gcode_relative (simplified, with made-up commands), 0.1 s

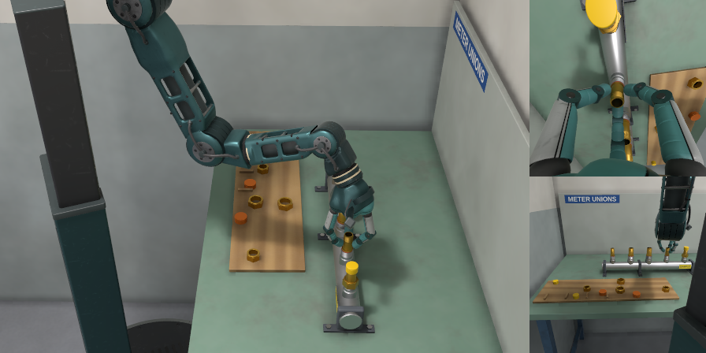R 421 -307 953, 0 0 -100, -50 87 0, 24, tips 0 -21 152, 17 10 152, -18 10 152. Base. Camera -158 -1288 1960, 29 75 -60, 93 -36 0

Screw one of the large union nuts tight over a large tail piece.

G91 G1 X0.0 Y0.0 Z0.0 A0.0 B0.0 C0.0 S27.3
M100 (thumb) 0.0 -1.2 0.0
